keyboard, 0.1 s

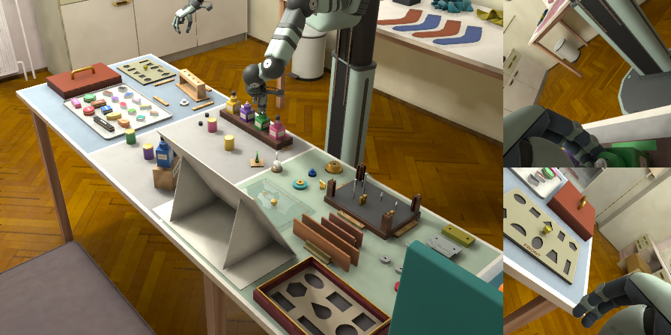R -302 827 2329, -9 100 -2, -93 -9 -34, 24, tips 12 21 105, 20 57 106, 5 58 106, -8 34 55. L 34 861 1624, 0 100 0, -15 0 -99, 0, tips 7 -39 100, 20 -45 105, 5 -45 105, -9 -36 47. Base. Camera 942, 0 56 83, 100 0 0

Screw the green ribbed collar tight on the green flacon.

L> r2 thumb 0 3 1 index 0 -2 1 middle 0 -2 1
